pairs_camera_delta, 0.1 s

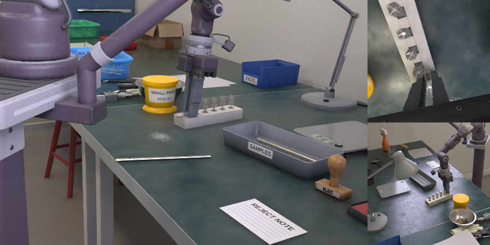R 17 -30 1211, -13 96 24, 54 27 -80, 13. Camera 373, 4 -95 -30

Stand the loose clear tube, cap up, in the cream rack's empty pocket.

position x=-1 y=-3 z=-2 rotation rx=+0.3 ry=+0.2 rz=-0.6 grip=-3
